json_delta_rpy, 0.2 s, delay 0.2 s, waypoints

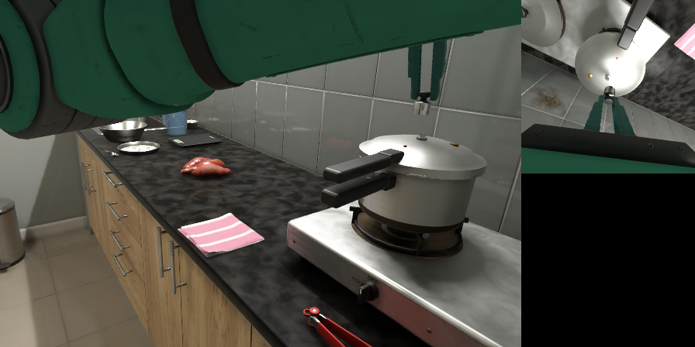R 484 375 1204, 23 41 -88, -91 42 -4, 20. Camera 297 -302 1256, -14 93 -32, 99 16 4

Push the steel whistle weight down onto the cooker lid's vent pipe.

{"arm": {"position": {"x": 5.1, "y": -6.8, "z": -13.1}, "rotation": {"roll": -0.3, "pitch": -0.2, "yaw": 0.1}, "grip": 0.00}}
